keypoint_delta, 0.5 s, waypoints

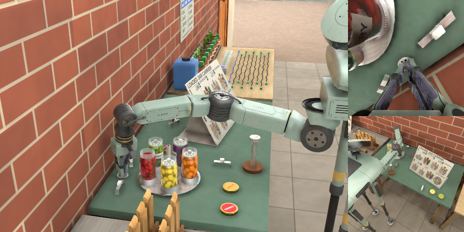R -203 820 1367, -11 98 18, -85 0 -53, 9. Base. Camera 848, 0 40 92, 100 1 0

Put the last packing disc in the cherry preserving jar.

R529355491504504478519504488 B500500500
